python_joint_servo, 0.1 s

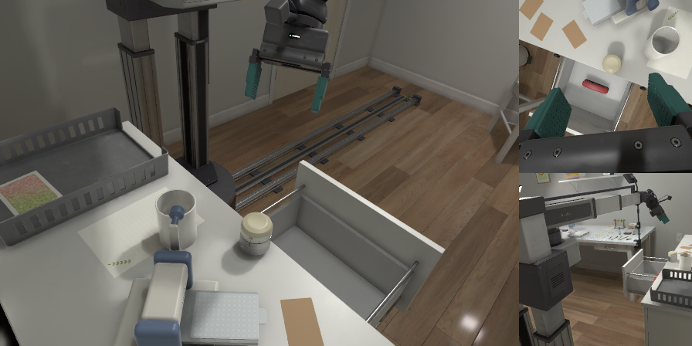R joints 19 161 145 -23 -66 46, 766 -319 524, 27 -47 -84, -87 -50 0, 94. Torso joints 807. Camera 1090 -710 778, -52 57 -63, 69 72 8
arm.servo_j([0.336, 0.161, 0.145, -0.400, -1.146, 0.798])
arm.gripper.move(0.094)
torso.move(0.807)

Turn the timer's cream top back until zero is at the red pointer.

torso.move(0.787)
